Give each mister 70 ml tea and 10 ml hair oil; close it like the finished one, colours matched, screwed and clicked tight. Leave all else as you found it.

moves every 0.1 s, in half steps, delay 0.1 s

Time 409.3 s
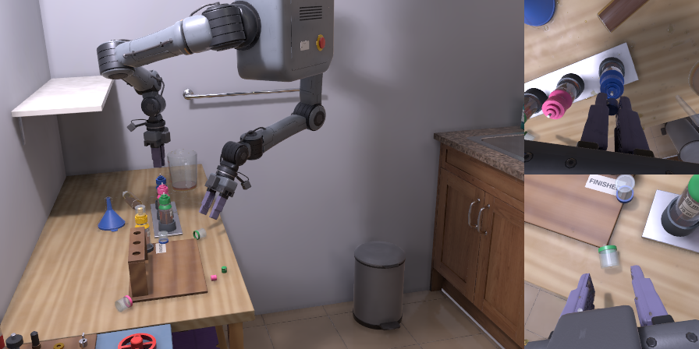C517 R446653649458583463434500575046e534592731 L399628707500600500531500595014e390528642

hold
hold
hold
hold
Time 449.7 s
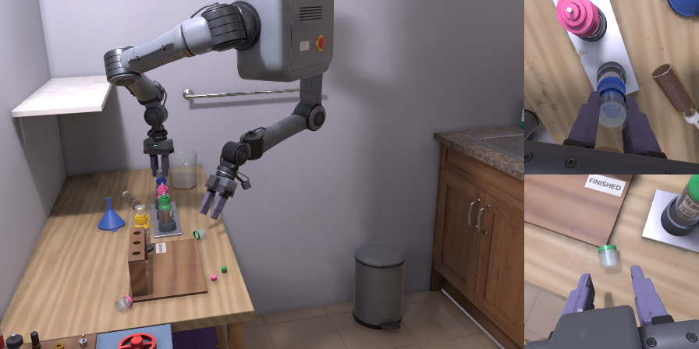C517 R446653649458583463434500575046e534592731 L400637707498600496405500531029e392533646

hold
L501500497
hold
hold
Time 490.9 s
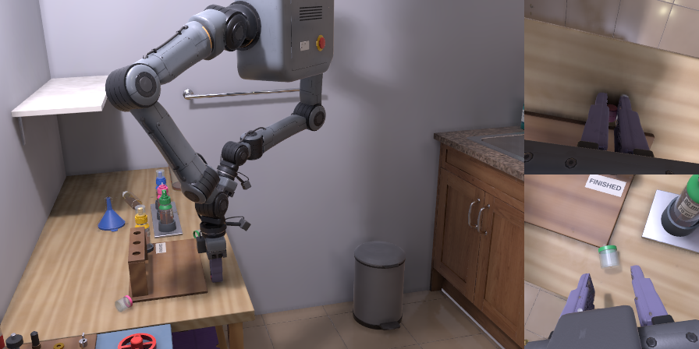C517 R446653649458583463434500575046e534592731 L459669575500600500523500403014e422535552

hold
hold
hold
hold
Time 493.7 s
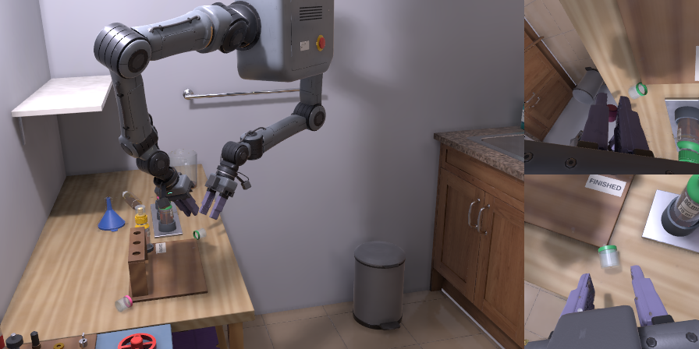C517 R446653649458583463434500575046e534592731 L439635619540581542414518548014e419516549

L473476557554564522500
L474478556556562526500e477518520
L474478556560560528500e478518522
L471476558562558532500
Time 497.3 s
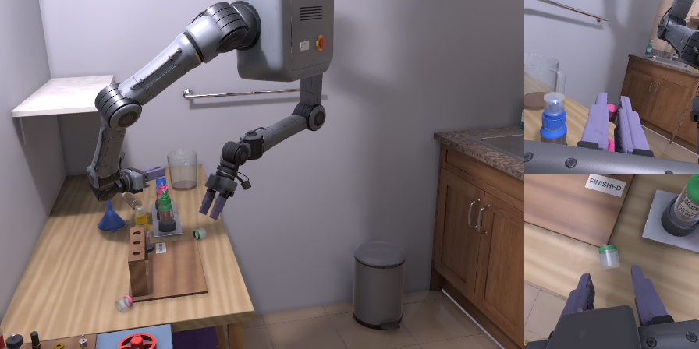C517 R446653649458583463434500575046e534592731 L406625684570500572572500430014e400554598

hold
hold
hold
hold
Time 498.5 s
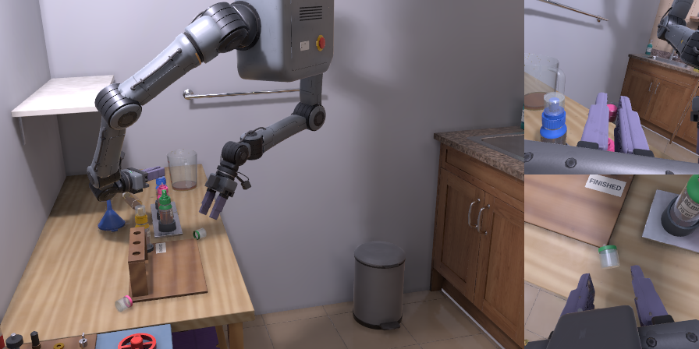C517 R446653649458583463434500575046e534592731 L406625684570500572572500430014e400554598

hold
hold
hold
hold
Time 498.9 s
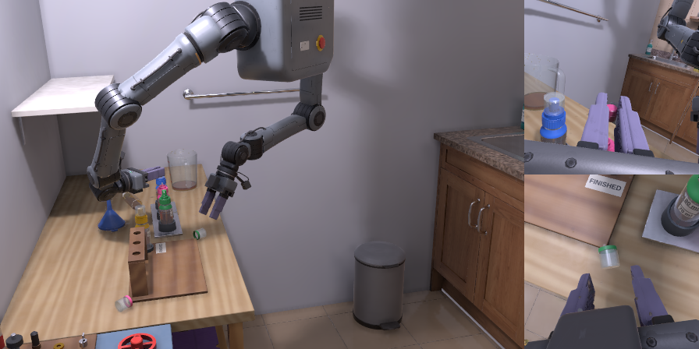C517 R446653649458583463434500575046e534592731 L406625684570500572572500430014e400554598

hold
hold
hold
hold
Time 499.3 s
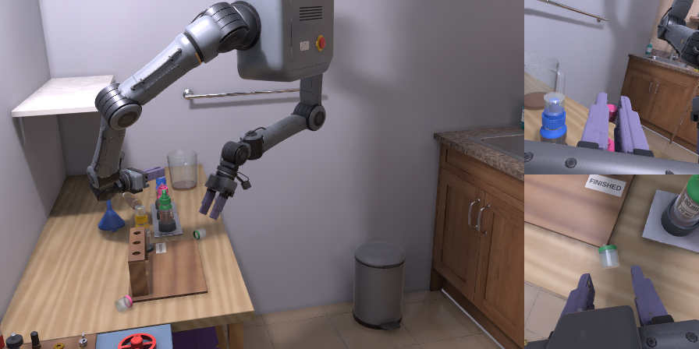C517 R446653649458583463434500575046e534592731 L406625684570500572572500430014e400554598

hold
hold
hold
hold
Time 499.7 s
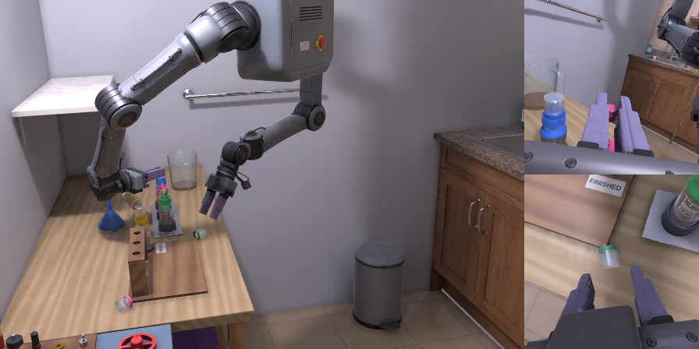C517 R446653649458583463434500575046e534592731 L406625684570500572572500430014e400554598

hold
hold
hold
hold
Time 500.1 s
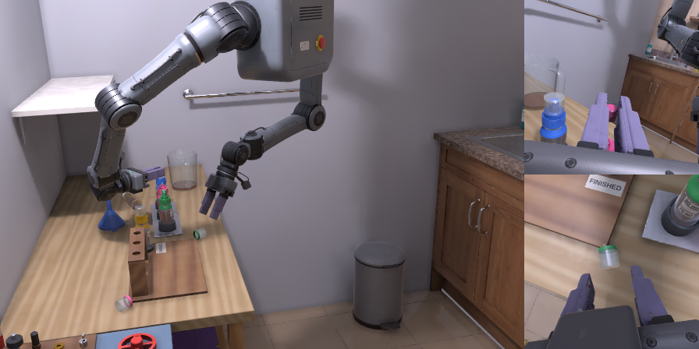C517 R446653649458583463434500575046e534592731 L406625684570500572572500430014e400554598

hold
hold
hold
hold
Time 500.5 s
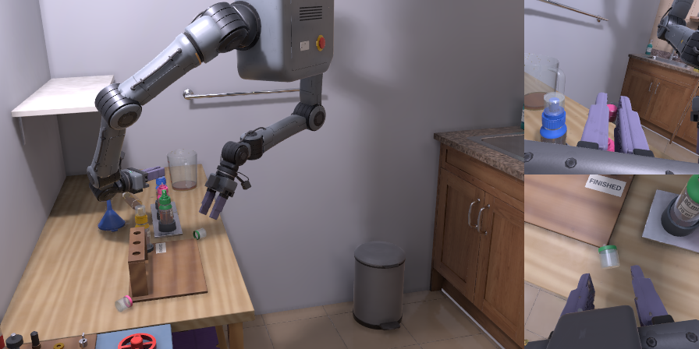C517 R446653649458583463434500575046e534592731 L406625684570500572572500430014e400554598

hold
hold
hold
hold
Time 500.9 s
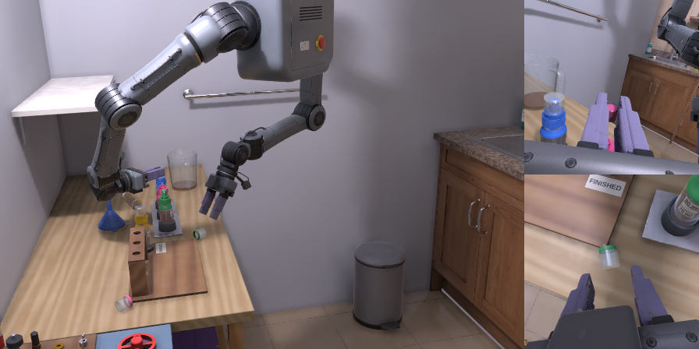C517 R446653649458583463434500575046e534592731 L406625684570500572572500430014e400554598

hold
hold
hold
hold
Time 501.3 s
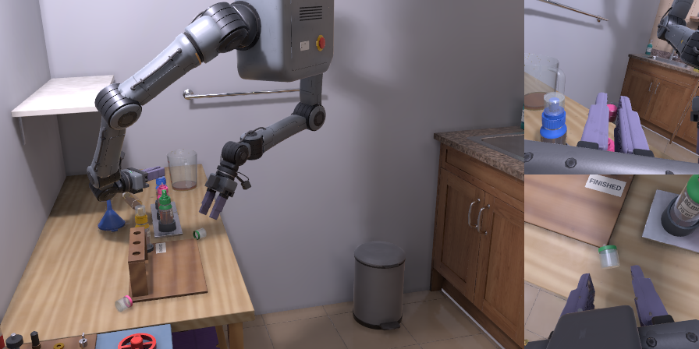C517 R446653649458583463434500575046e534592731 L406625684570500572572500430014e400554598

hold
hold
hold
hold
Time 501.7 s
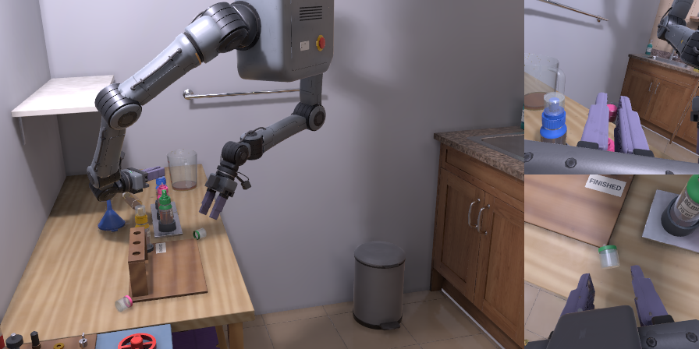C517 R446653649458583463434500575046e534592731 L406625684570500572572500430014e400554598

hold
hold
hold
L500512500
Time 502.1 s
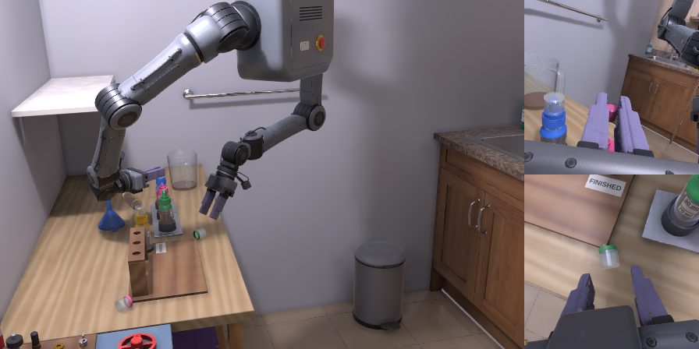C517 R446653649458583463434500575046e534592731 L406625684570500572572500430014e400554598

L500522500502500499500
L501524502
L501522502
L500514500
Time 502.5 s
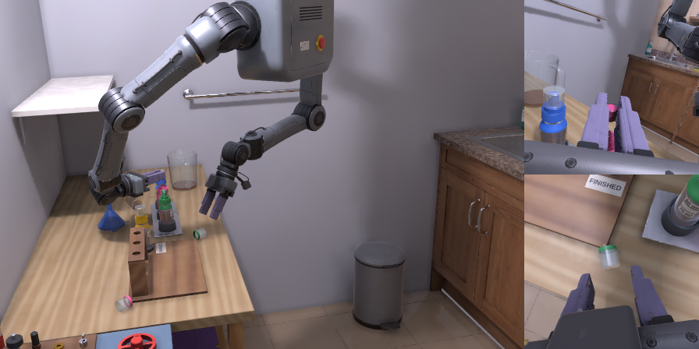C517 R446653649458583463434500575046e534592731 L406629684570500572572500430014e402558602

hold
hold
hold
hold
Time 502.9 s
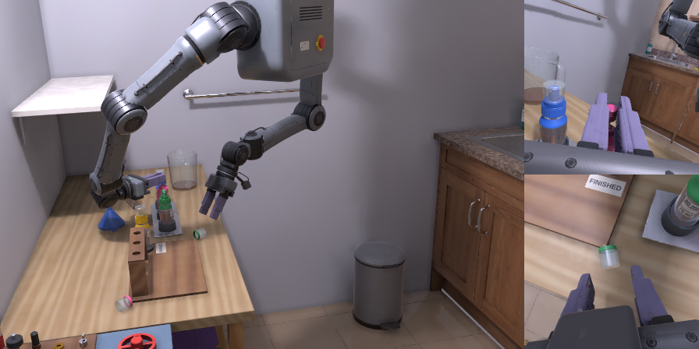C517 R446653649458583463434500575046e534592731 L406631684570500572572500430014e402558602

hold
hold
hold
hold
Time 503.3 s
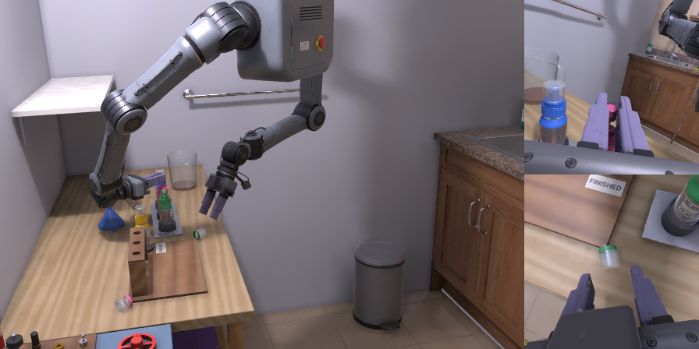C517 R446653649458583463434500575046e534592731 L406631684570500572572500430014e402558602

hold
hold
hold
hold
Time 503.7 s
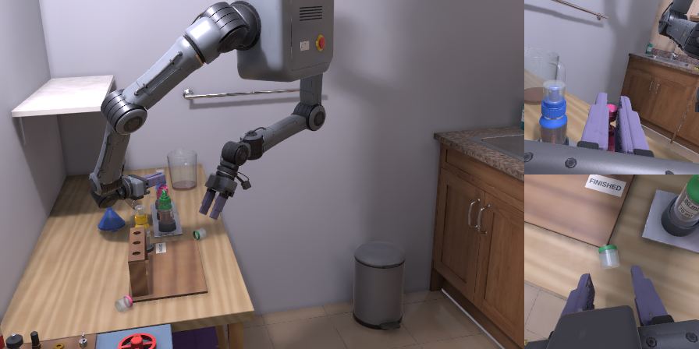C517 R446653649458583463434500575046e534592731 L406631684570500572572500430014e402558602

hold
hold
hold
hold
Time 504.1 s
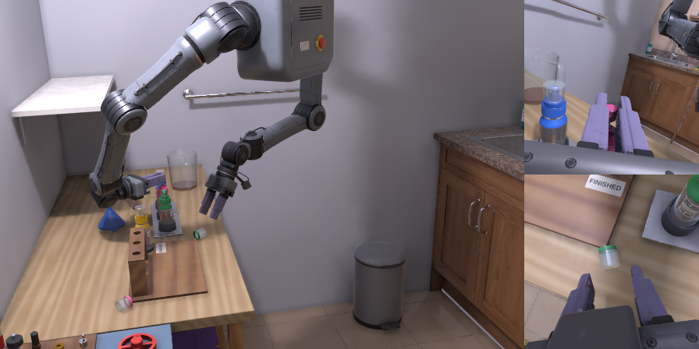C517 R446653649458583463434500575046e534592731 L406631684570500572572500430014e402558602

hold
hold
hold
hold
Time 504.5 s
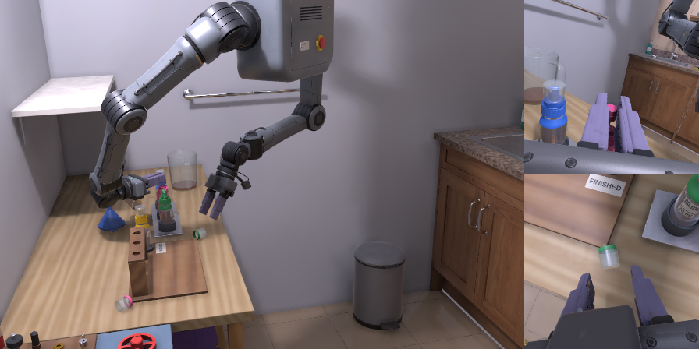C517 R446653649458583463434500575046e534592731 L406631684570500572572500430014e402558602

hold
hold
hold
hold
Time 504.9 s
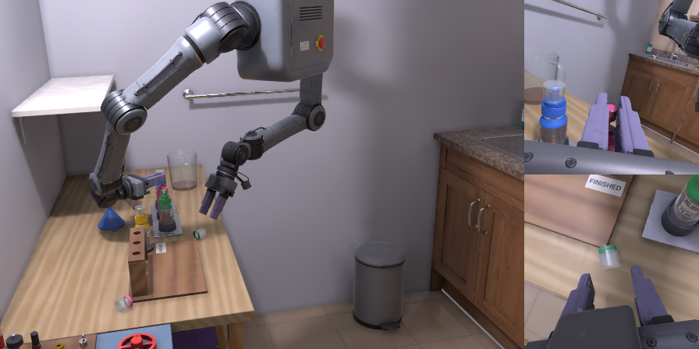C517 R446653649458583463434500575046e534592731 L406631684570500572572500430014e402558602

hold
hold
hold
hold
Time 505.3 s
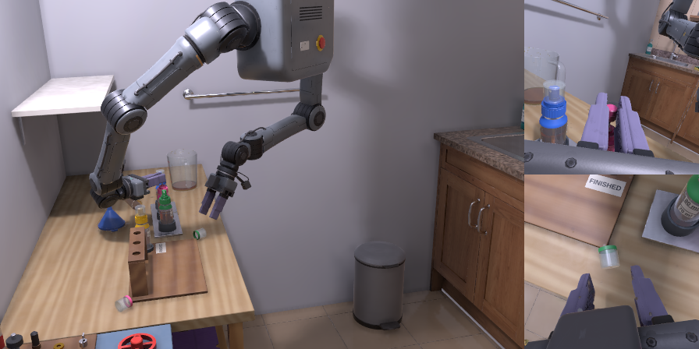C517 R446653649458583463434500575046e534592731 L406631684570500572572500430014e402558602

hold
hold
hold
hold
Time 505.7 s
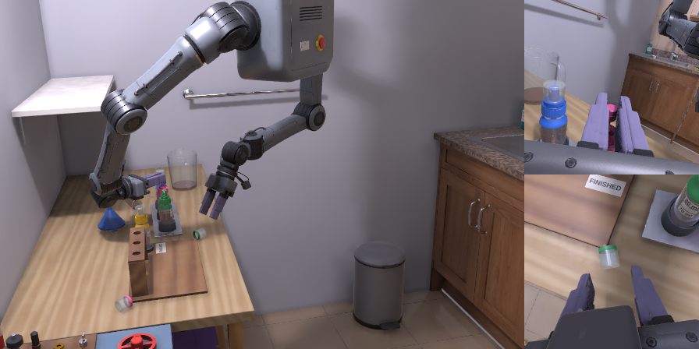C517 R446653649458583463434500575046e534592731 L406631684570500572572500430014e402558602

hold
hold
hold
hold
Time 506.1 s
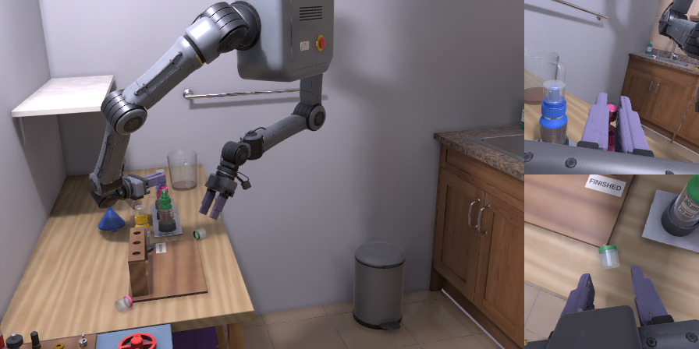C517 R446653649458583463434500575046e534592731 L406631684570500572572500430014e402558602

hold
hold
hold
hold
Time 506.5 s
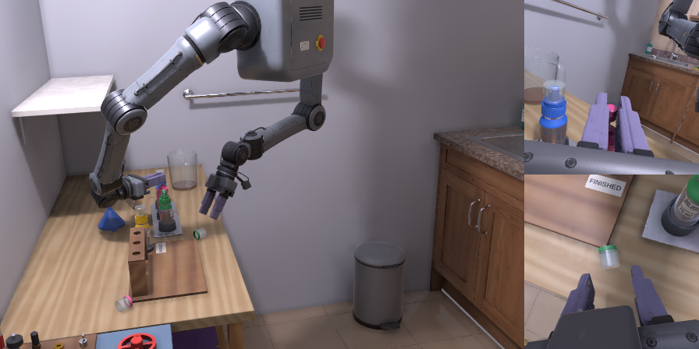C517 R446653649458583463434500575046e534592731 L406631684570500572572500430014e402558602

hold
hold
hold
hold
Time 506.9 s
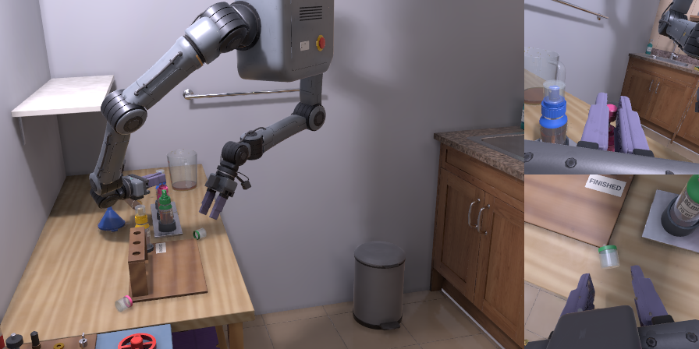C517 R446653649458583463434500575046e534592731 L406631684570500572572500430014e402558602

hold
hold
hold
hold
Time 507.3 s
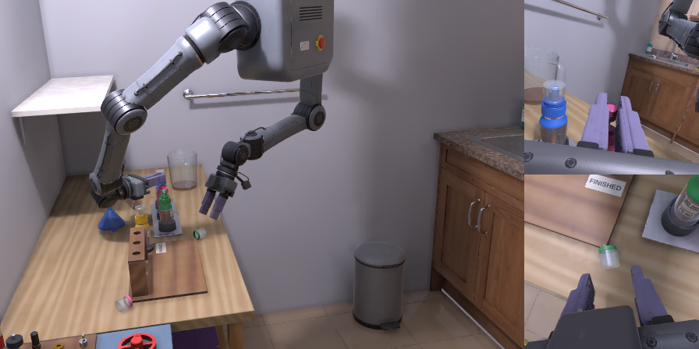C517 R446653649458583463434500575046e534592731 L406631684570500572572500430014e402558602

hold
hold
hold
hold
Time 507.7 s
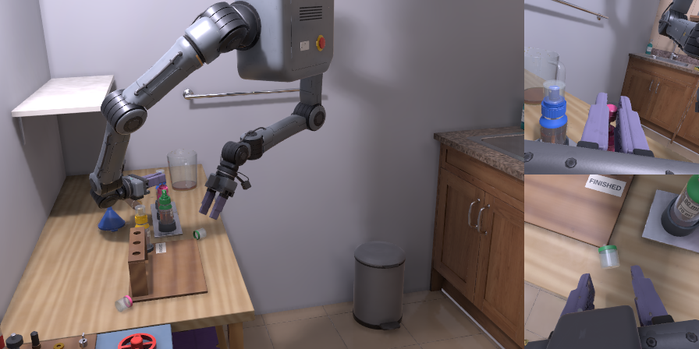C517 R446653649458583463434500575046e534592731 L406631684570500572572500430014e402558602

hold
hold
hold
hold
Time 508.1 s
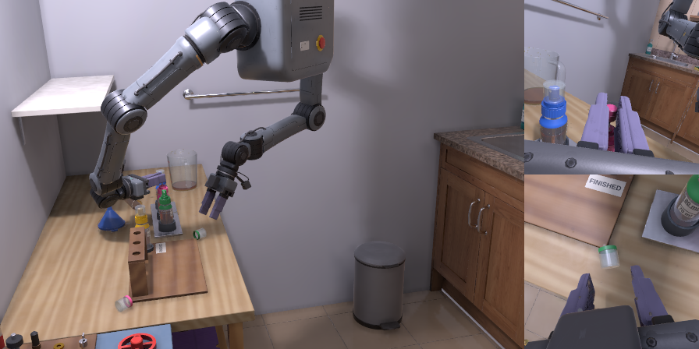C517 R446653649458583463434500575046e534592731 L406631684570500572572500430014e402558602

hold
hold
hold
hold
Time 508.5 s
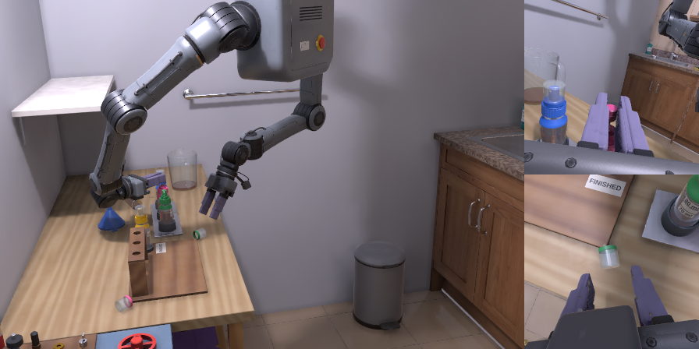C517 R446653649458583463434500575046e534592731 L406631684570500572572500430014e402558602

hold
hold
hold
hold
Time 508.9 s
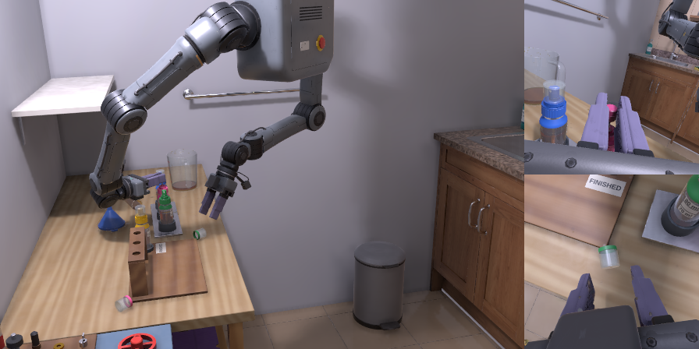C517 R446653649458583463434500575046e534592731 L406631684570500572572500430014e402558602

L500508500
L499516498
L500516500
L500514500
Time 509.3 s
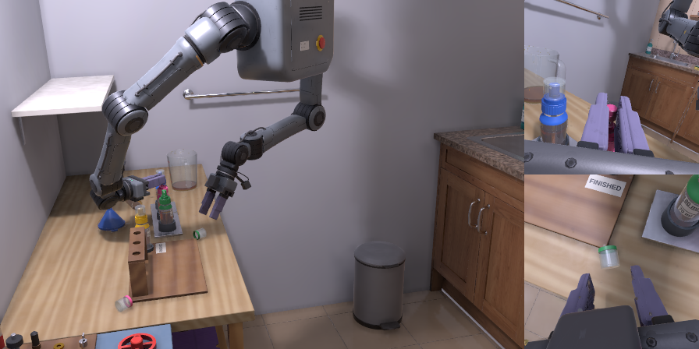C517 R446653649458583463434500575046e534592731 L406632684570499572572501430014e403560604

L502516499
L502516499
hold
hold
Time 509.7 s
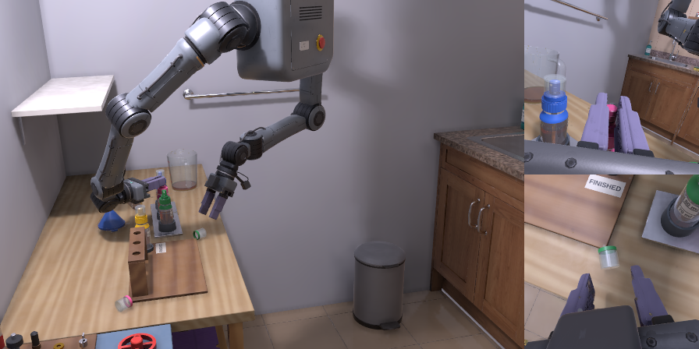C517 R446653649458583463434500575046e534592731 L406634684570497571571501430014e404562606

hold
hold
hold
hold
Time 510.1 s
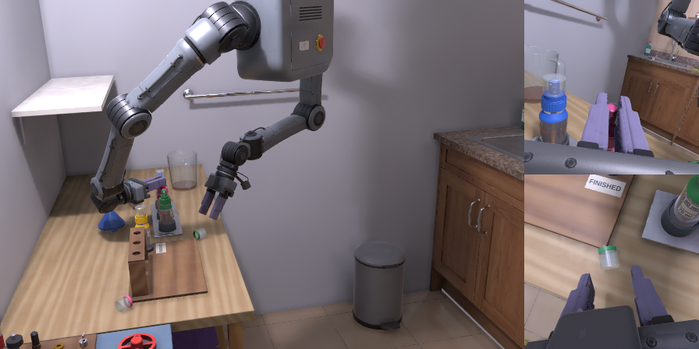C517 R446653649458583463434500575046e534592731 L406634684570498571571501430014e404562606

hold
hold
L501506497
L501498497
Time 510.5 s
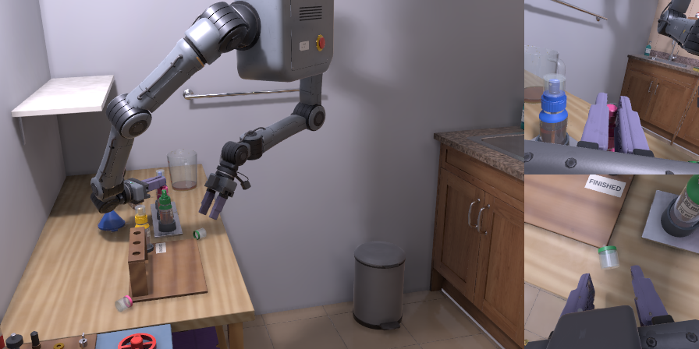C517 R446653649458583463434500575046e534592731 L406634684570498571571501430014e404562606

L500490500
L500484500
L500488500
L500496500
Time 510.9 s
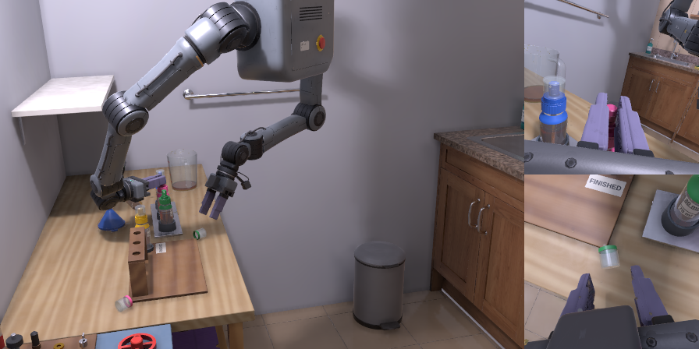C517 R446653649458583463434500575046e534592731 L406632684570500572572500430014e402559603

hold
hold
hold
hold
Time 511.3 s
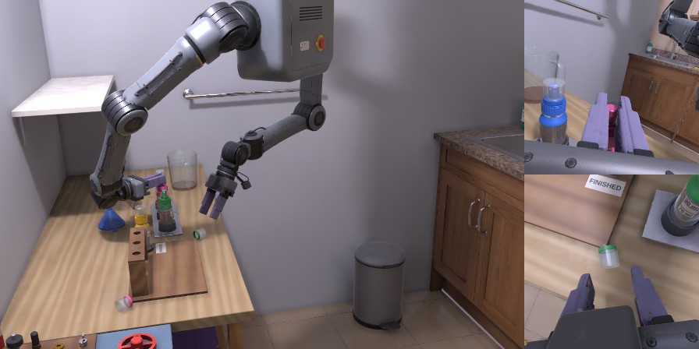C517 R446653649458583463434500575046e534592731 L406631684570500572572500430014e402559603

hold
hold
hold
hold
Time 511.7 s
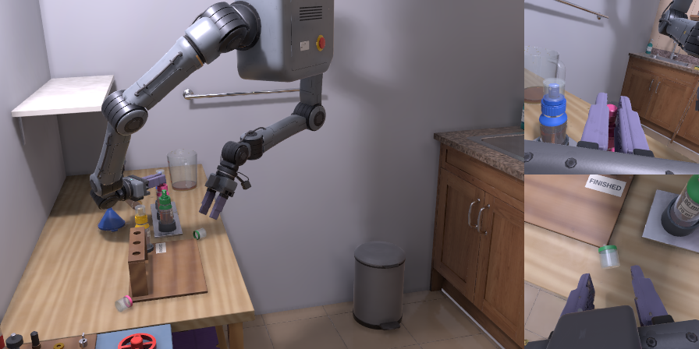C517 R446653649458583463434500575046e534592731 L406631684570500572572500430014e402559603

hold
hold
hold
L500508500
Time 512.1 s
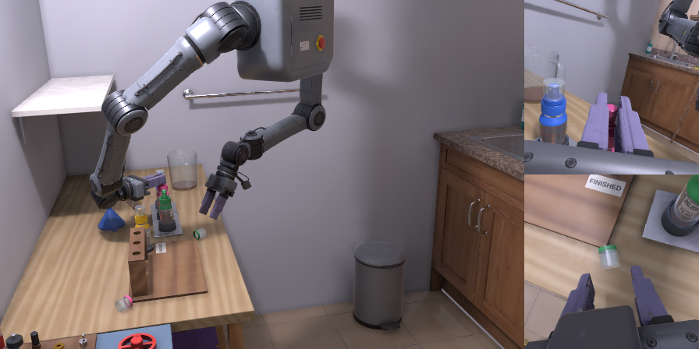C517 R446653649458583463434500575046e534592731 L406631684570500572572500430014e402559603

L500516500500500500517
hold
L500504500
hold
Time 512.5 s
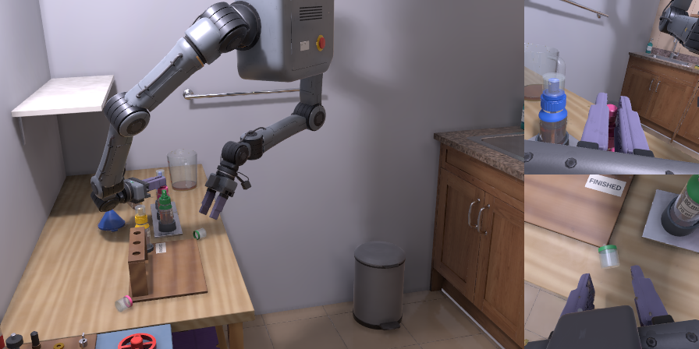C517 R446653649458583463434500575046e534592731 L406634684570500572572500430014e403560604

hold
hold
hold
hold
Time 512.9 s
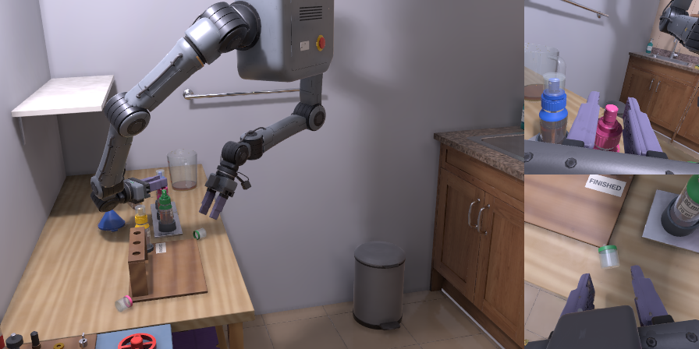C517 R446653649458583463434500575046e534592731 L406634684570500572572500430031e403560605

hold
hold
hold
hold
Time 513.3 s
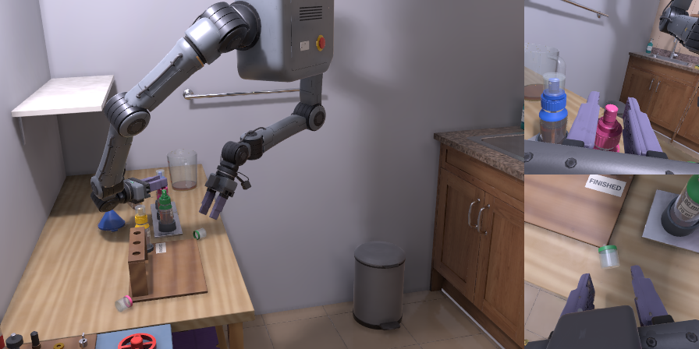C517 R446653649458583463434500575046e534592731 L406634684570500572572500430031e403560605

hold
hold
hold
hold
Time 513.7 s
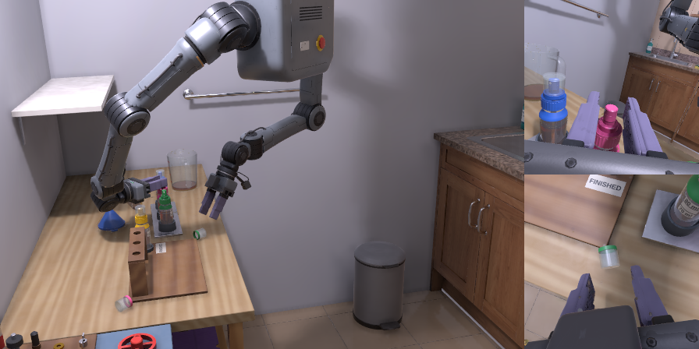C517 R446653649458583463434500575046e534592731 L406634684570500572572500430031e403560605

hold
hold
hold
hold
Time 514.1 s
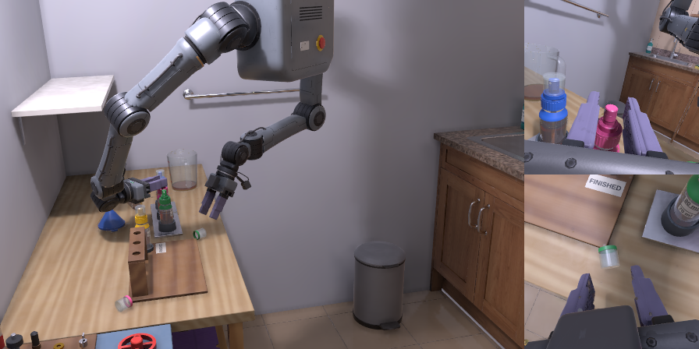C517 R446653649458583463434500575046e534592731 L406634684570500572572500430031e403560605

hold
hold
hold
hold
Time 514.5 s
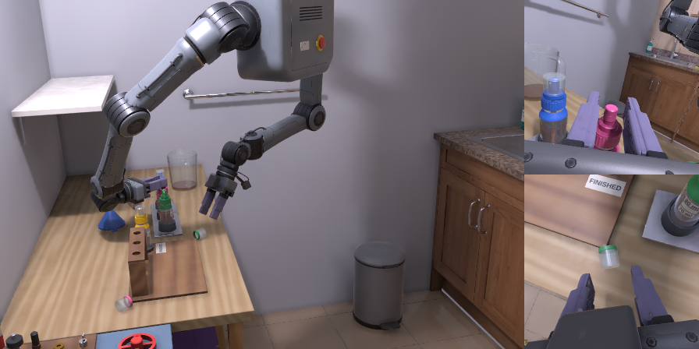C517 R446653649458583463434500575046e534592731 L406634684570500572572500430031e403560605

hold
hold
hold
hold
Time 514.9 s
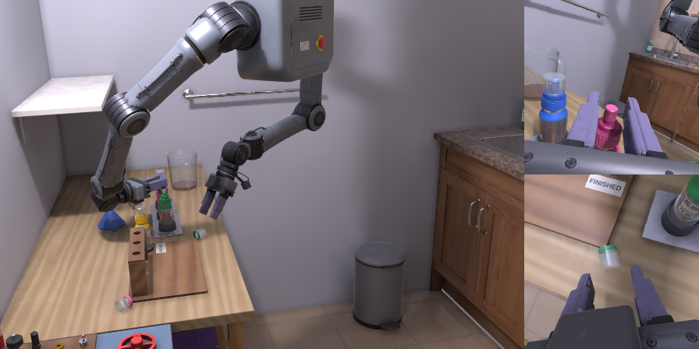C517 R446653649458583463434500575046e534592731 L406634684570500572572500430031e403560605

hold
hold
hold
hold
